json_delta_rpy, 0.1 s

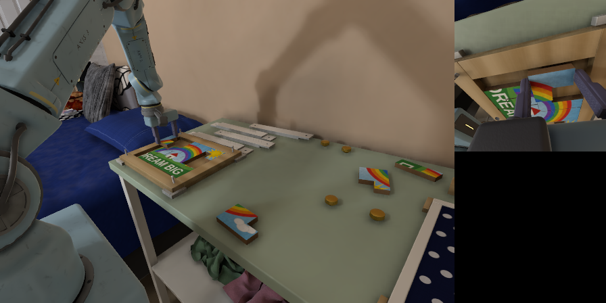R 479 352 44, -1 0 -100, 100 0 -1, 58. Base. Camera 119 -381 341, 60 67 -42, 71 -70 -10

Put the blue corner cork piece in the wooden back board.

{"arm": {"position": {"x": -0.5, "y": 0.2, "z": -1.8}, "grip": 0.70}}
